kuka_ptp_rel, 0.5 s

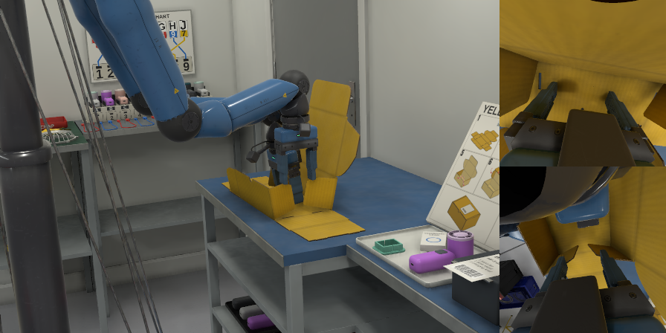R joints -15 15 88 0 -103 -75, 507 -95 94, 0 1 -100, 100 1 0, 64. L joints -24 19 68 -4 -79 25, 536 28 17, 15 0 -99, 0 -100 0, 94. Torso joints 809. Base. Camera -188 -1658 534, 33 91 -23, 93 -36 -6

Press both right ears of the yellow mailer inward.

R: PTP_REL {A1 -0.29, A2 0.09, A3 -0.12, A4 0.01, A5 0.05, A6 0.29}
R: GRIP(66.0)
L: PTP_REL {A1 -0.02, A2 -0.03, A3 0.06, A4 -0.01, A5 -0.02, A6 0.02}
L: GRIP(94.0)
